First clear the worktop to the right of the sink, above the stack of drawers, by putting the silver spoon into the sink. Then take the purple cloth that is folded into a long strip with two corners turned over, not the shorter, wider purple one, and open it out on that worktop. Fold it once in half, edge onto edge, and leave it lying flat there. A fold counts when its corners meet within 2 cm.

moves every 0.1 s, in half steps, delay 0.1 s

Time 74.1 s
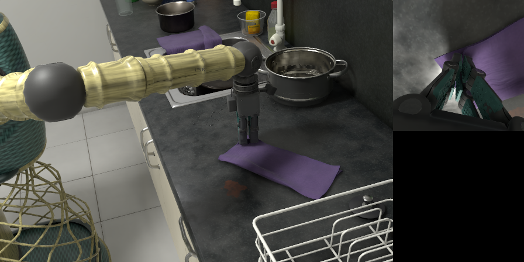C533 R517690525500600500509500400003e421607457

R500500500500500500527
hold
hold
hold
hold
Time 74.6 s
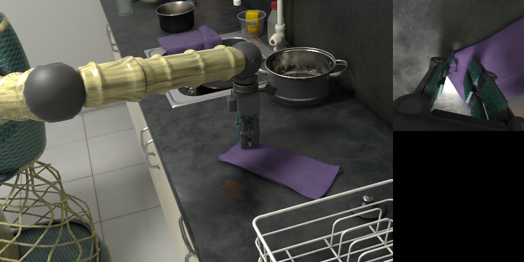C533 R517690525500600500509500400031e421607457

hold
R503496510
R508494524
R510494540501500498500
R510496547
R506496545
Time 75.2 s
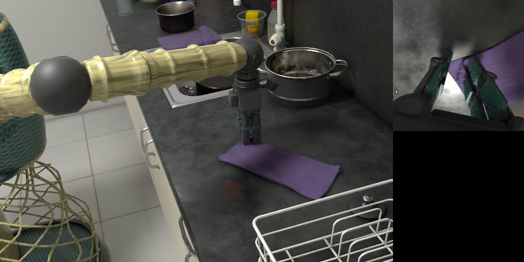C533 R519689532500600500509500400031e424605462

R502498541
R499500530
R499500515
hold
hold
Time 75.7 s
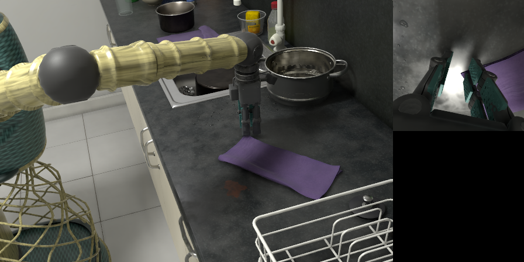C533 R519689538500600500509500400031e427603465

hold
R499500502
R499504502
R500506500
R500504500
R497504501
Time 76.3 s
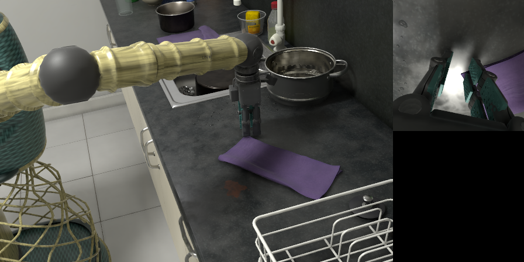C533 R520691538500600500509500400031e427604465

R497504501
R499504502
R500504500
R500504500
hold
